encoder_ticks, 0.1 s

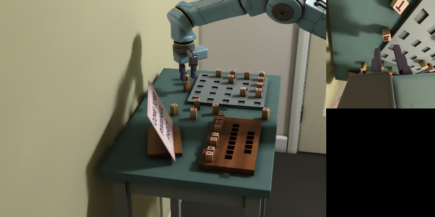R joints -6 58 -29 59 3 81 3, 722 -78 882, 0 0 -100, -73 -68 0, 27. Torso joints 469. Camera 405 1307 1516, 24 -85 -47, -97 -25 -4
1985,2713,1722,2722,2086,2966,2084,27,469

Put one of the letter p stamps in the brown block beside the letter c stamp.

2006,2728,1728,2693,2079,2979,2063,27,469
